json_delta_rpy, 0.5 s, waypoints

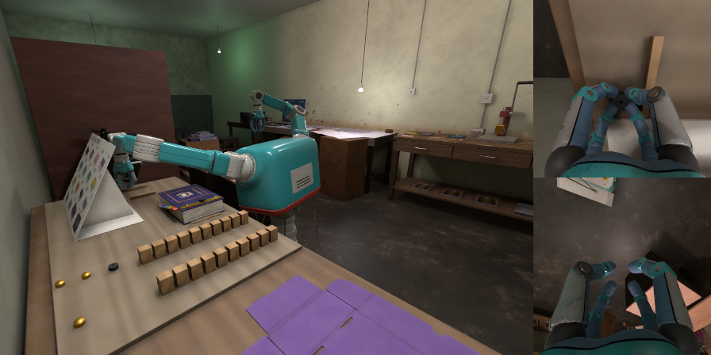R 389 -293 204, -1 0 -100, 89 -46 -1, 28, tips 0 -21 123, 21 0 123, 0 21 124, -21 0 123. L 524 503 24, 0 -1 -100, -83 -56 1, 17, tips 0 14 123, 16 0 123, 0 -16 123, -14 0 123. Base. Camera -662 991 410, 58 -76 -30, -80 -61 -1

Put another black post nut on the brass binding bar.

{"right": {"position": {"x": -0.2, "y": -0.2, "z": 70.4}, "rotation": {"roll": -0.3, "pitch": -0.4, "yaw": 0.0}, "thumb": {"thumb_x": 0.0, "thumb_y": 0.0, "thumb_z": 0.2}, "index": {"index_x": -0.3, "index_y": 0.0, "index_z": -0.1}, "middle": {"middle_x": 0.0, "middle_y": -0.6, "middle_z": 0.0}, "ring": {"ring_x": -0.3, "ring_y": 0.0, "ring_z": 0.1}}, "left": {"position": {"x": 1.1, "y": -0.1, "z": 86.1}, "rotation": {"roll": -0.1, "pitch": 0.1, "yaw": 0.0}, "grip": 0.02, "thumb": {"thumb_x": 0.0, "thumb_y": -8.7, "thumb_z": -4.4}, "index": {"index_x": -12.8, "index_y": 0.0, "index_z": -5.8}, "middle": {"middle_x": 0.0, "middle_y": 13.9, "middle_z": -7.1}, "ring": {"ring_x": 13.2, "ring_y": 0.0, "ring_z": -6.8}}}
